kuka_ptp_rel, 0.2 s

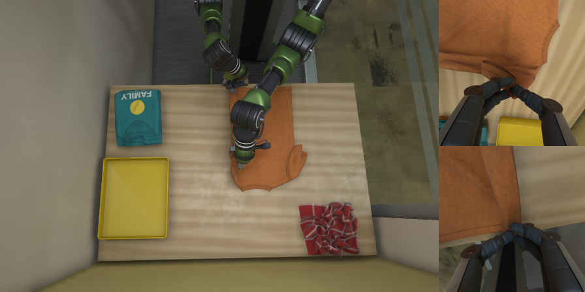R joints -5 -11 130 41 -105 118, 373 -126 56, 0 0 -100, -11 -99 0, 0, tips 0 -5 141, 12 7 144, -12 8 144. L joints -33 45 66 -20 -76 -144, 680 -127 149, 0 -6 -100, 100 6 0, 0, tips 0 5 142, 12 -6 145, -12 -7 144. Torso joints 557. Base. Camera 859 -205 1093, -22 1 -97, 1 100 1

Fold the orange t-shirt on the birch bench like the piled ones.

R: PTP_REL {A1 -0.51, A2 0.21, A3 -0.10, A4 -0.14, A5 0.20, A6 0.43}
R: GRIP(0.5)
L: PTP_REL {A1 0.28, A2 -0.17, A3 0.82, A4 0.06, A5 -0.61, A6 -0.74}
